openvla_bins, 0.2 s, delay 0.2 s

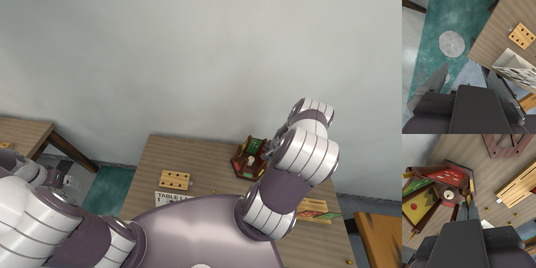R 351 133 900, 0 56 83, 71 59 -40, 6. L -480 199 600, 1 57 82, 98 -17 11, 94. Base. Camera 1015, 0 -56 -83

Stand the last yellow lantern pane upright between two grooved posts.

128 129 129 127 129 130 1 128 128 128 128 128 128 255 128 128 128
